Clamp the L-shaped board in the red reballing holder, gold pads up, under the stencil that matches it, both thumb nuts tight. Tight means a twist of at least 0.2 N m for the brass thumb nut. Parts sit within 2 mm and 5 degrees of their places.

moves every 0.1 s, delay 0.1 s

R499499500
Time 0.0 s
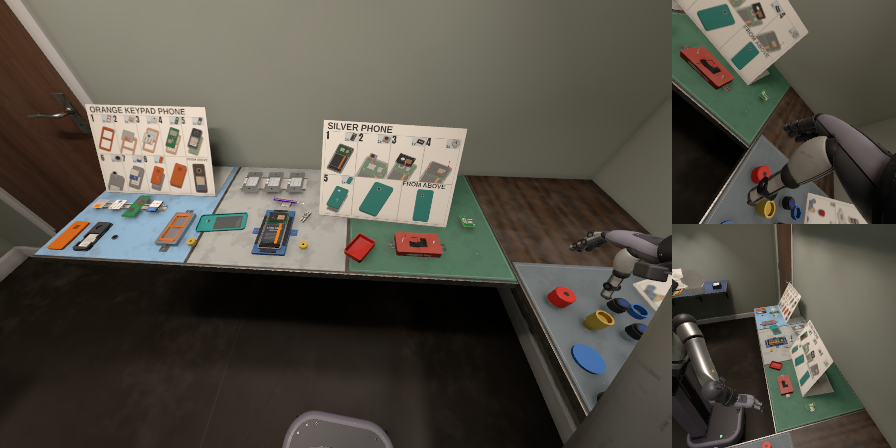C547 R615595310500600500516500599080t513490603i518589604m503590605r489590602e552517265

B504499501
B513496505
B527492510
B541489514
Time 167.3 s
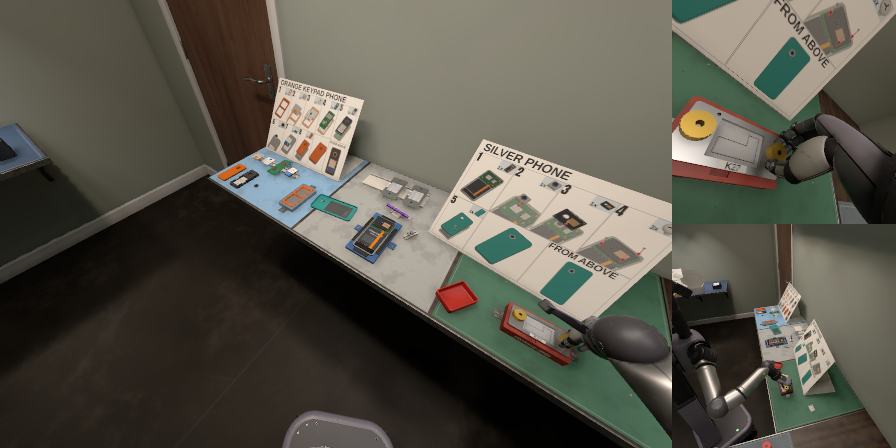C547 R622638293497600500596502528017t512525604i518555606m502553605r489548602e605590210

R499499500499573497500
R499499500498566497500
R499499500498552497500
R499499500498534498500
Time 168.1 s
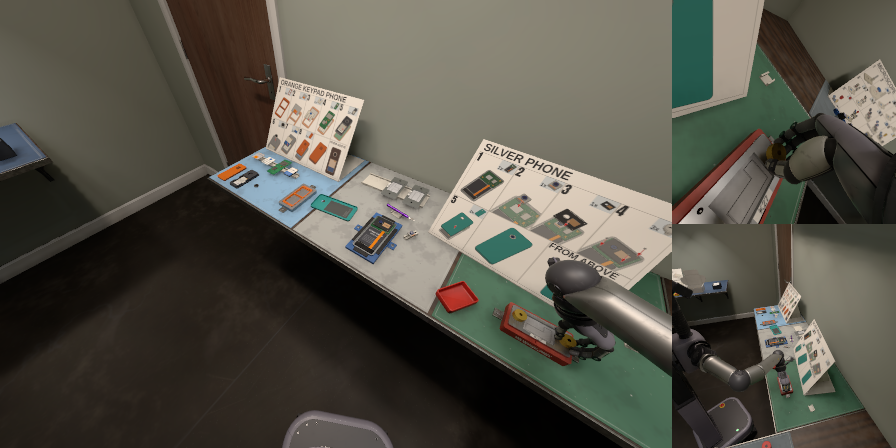C547 R622638292500600500583500445017t513525604i518555606m503553605r489548602e609572234

hold
Rt502509497i499492498m501497499
Rt500501500i500499500m500499500
Rt500499500i500501500m500501500r500502500
Rt500498500i500503500m499503500r500503500
Rt500497500i500504500m500504500r500505500
Rt500494500i500506500m500507500r500508500
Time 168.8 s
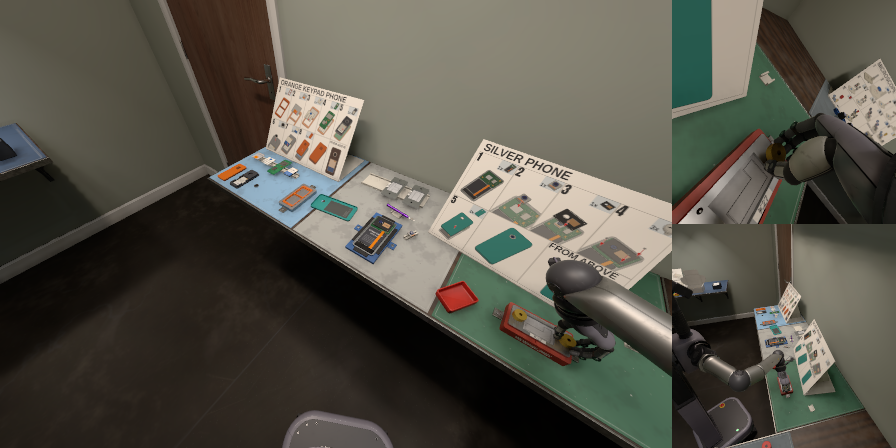C547 R622637293500600500583500445022t513522604i518558606m502556605r489550602e609572234

Ri499504499r500509500
Rr500509500
Rm501501500
hold
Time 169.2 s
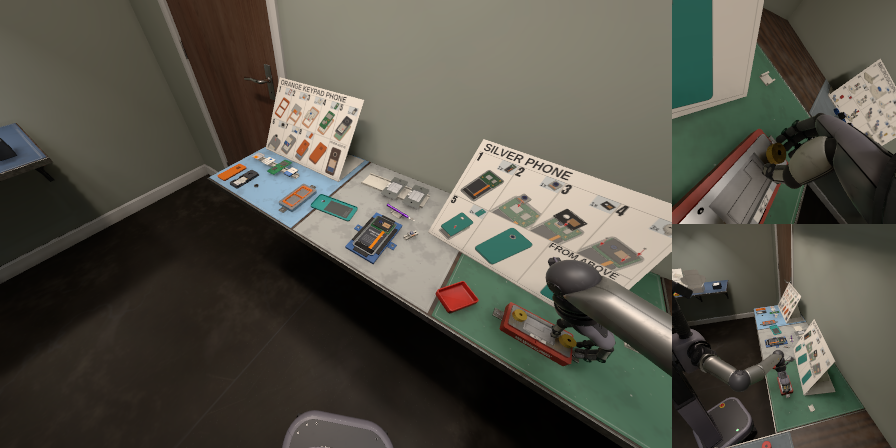C547 R622637293500600500583500445032t512517604i518562605m503562605r489560602e609572234

R499499500500493500500
R499499499500480500500i500499500
R499499499500463500500
R499498499500447500500
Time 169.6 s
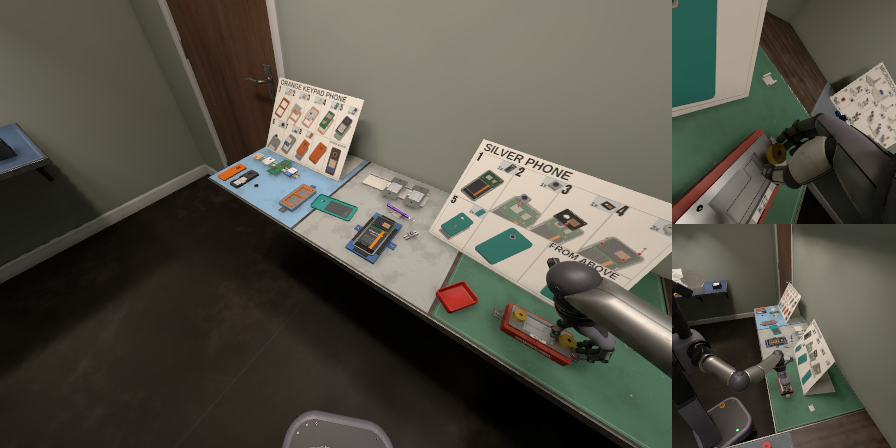C547 R622637292500600500589500453032t512517604i517562605m504562605r489562602e609575229

R499498499500435500500
R499497500500428499500
R500497499500426498500
R501497498501425498500
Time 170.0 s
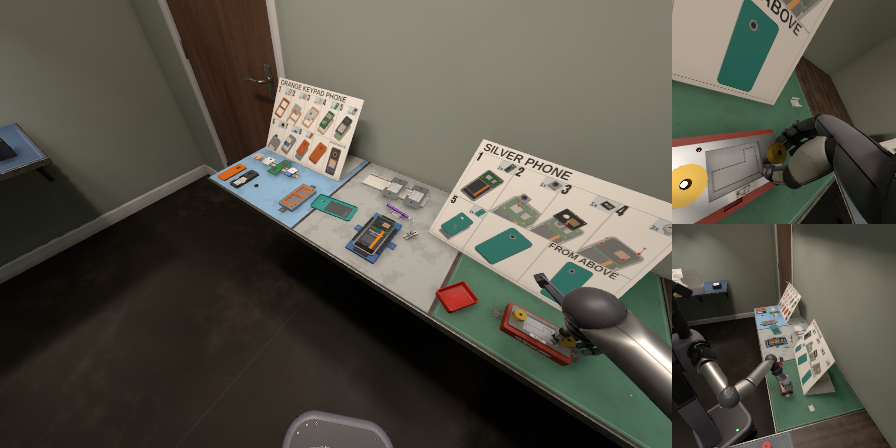C547 R622637293498600500598502517032t512517604i517561605m504562605r489562602e604591210

R501497498501425498500
R501498498501424498500
R502498499501424498500e491501483
R502498501502424499500
